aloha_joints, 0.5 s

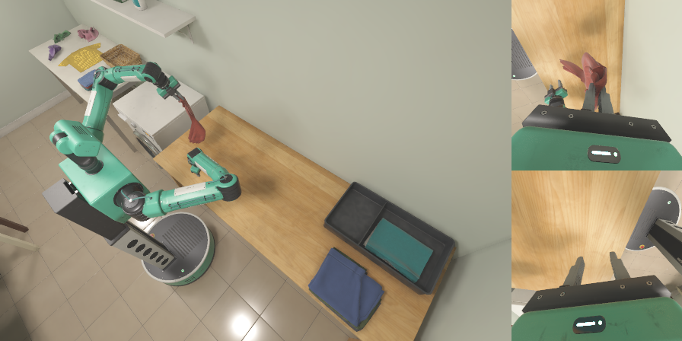R joints 93 41 -113 124 -98 60 -27, 446 -108 159, 0 21 -98, -94 -35 -7, 49. L joints 117 27 -84 95 100 -92 142, 592 57 550, 34 -12 -93, 89 -29 36, 7. Torso joints 713. Base. Camera 143 -981 1415, 35 41 -84, 66 -75 -8
[2.048, 0.476, -1.472, 1.660, 1.743, -1.607, 2.480, 0.07, 1.631, 0.709, -1.968, 2.159, -1.715, 1.041, -0.473, 0.45, 0.713, 0.000, 0.000, 0.000]

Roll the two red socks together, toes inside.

[2.048, 0.476, -1.472, 1.660, 1.743, -1.606, 2.481, 0.07, 1.631, 0.709, -1.968, 2.159, -1.715, 1.041, -0.473, 0.45, 0.713, 0.000, 0.000, 0.000]
